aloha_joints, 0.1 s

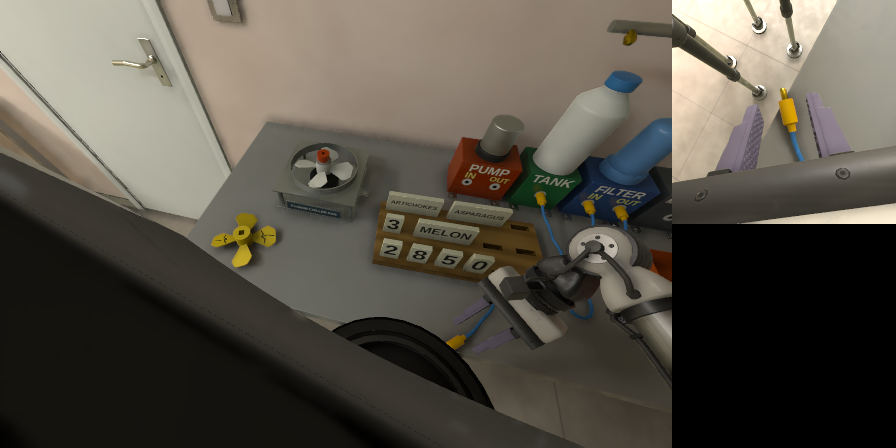R joints 101 93 -91 131 -56 99 -109, 440 -128 73, -43 35 -83, 62 78 0, 40. Torso joints 635. Base. Camera 235 32 556, 52 26 -81, 44 -90 0
[1.755, 1.626, -1.584, 2.295, -0.986, 1.724, -1.900, 0.37, 0.635, 0.000, 0.000, 0.000]

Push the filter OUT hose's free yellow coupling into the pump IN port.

[1.754, 1.621, -1.592, 2.294, -0.995, 1.721, -1.901, 0.37, 0.635, 0.000, 0.000, 0.000]
